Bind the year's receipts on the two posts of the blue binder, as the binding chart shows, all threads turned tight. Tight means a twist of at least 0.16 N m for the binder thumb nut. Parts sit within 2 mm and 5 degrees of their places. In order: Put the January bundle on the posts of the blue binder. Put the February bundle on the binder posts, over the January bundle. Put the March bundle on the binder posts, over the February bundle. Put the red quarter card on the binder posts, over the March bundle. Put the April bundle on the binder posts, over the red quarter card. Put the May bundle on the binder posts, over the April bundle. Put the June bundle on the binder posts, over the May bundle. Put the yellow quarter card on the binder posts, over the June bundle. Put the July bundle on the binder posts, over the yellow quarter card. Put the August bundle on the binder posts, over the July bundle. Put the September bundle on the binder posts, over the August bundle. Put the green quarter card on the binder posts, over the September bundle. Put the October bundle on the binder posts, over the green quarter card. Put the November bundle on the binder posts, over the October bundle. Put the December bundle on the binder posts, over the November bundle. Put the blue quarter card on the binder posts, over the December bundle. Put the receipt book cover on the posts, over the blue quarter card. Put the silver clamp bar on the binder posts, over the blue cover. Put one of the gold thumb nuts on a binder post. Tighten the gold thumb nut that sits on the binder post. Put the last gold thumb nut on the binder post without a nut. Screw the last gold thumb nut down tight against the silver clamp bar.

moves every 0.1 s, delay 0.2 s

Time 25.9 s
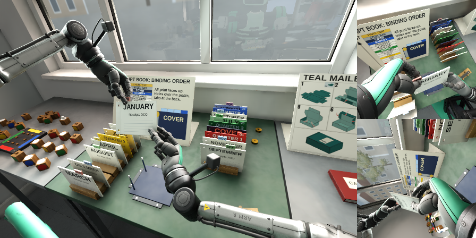C534 R477575345435451558528556578015t515533624i524562625m506563625r490540566l479539559e568569257 L454556365530576442470449419000t515460623i524446625m506447625r490458556l478458551e398527298 E530524

Rt500502500i500496500m500496500
Rt500503500i500496500m500495500
Rt500503500i500496500m500495500
Ri500496500m500495500
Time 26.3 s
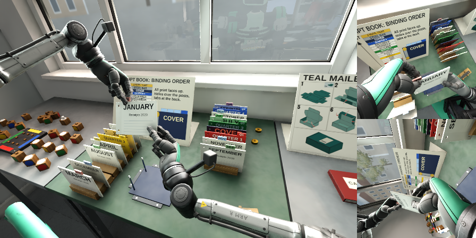C534 R476574347435451558528556578007t515536624i524558625m506558625r490540566l478539560e567571256 L454556365530576442470449419000t515460623i524446625m506447625r490458556l478458551e398527298 E530524

Rt500498500i500495500m500501500 Lt501486495i498508497m499507497
Rt501506498i499498499m500497498 L500499500t500495498i499503499m500502499
Rt502515494i498496497m500494496r500500497l501500497 L499498501t500501500i500499500m500499500
Rt502524491i498493496m499490495 L499497502t500501500
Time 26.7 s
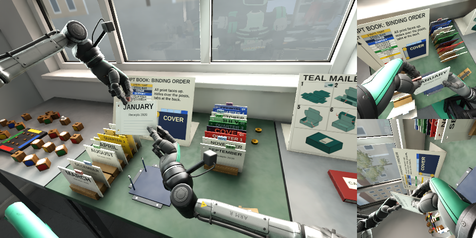C534 R476574347435451558528556578002t515537624i524554626m506554626r490540566l478539560e567571256 L454556365530576442470449419000t515460623i524446625m506447625r490458556l478458551e398527298 E530524

R500502498t502522491i498491496m499490495r500500497 L498494503t500501500i500498500m500498500
R500509492497501501500t502520492i498490496r500500497l501500497e501515492 L495487509t500502500i500498500m500498500
R501516485493502503500e501527484 L492480515t500506500i500493500m500493500r500501501l500501501
R502516481487503505500r500500497e503525483 L492477516r500503503l500501504
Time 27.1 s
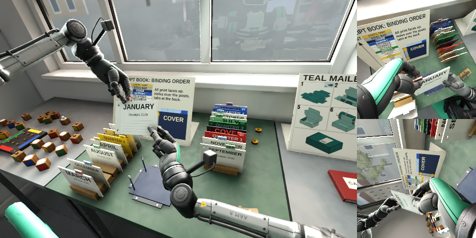C534 R476574347435451558528556578000t515540623i524554625m506553625r490540563l479539557e567571256 L453555365530576442470449419003t515463624i524445626m506445625r490458556l478458551e399527299 E530524

R503512480481503507500r500500497l500500498e506511490 L493479514t500504500r500501506l500501503
R503510480477504507500e507502496 L495488508m500498500r500501505l501501505
R503510481476504507500 Ll501501504
R503510482476504508500r500501498l500501498 Lt500500501r500500502l501501504
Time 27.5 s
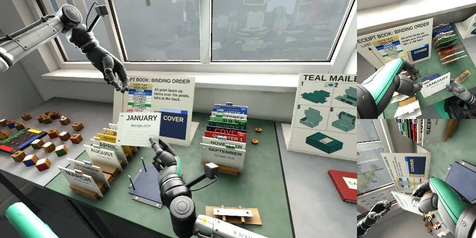C534 R477581340440459569526571565000t515540624i523554625m506553625r490540560l479539554e568579251 L450546372530575441470449419015t515468624i524438626m506439625r490460560l478460554e405521303 E530524

R503510482477504508500e504495502 Lr500500502
R503510482477504508500e503494503 Lr500500502
R504509482476504507500r499501499l500501499 Lr500500502l500500501
R504512482476504507500 L500499500
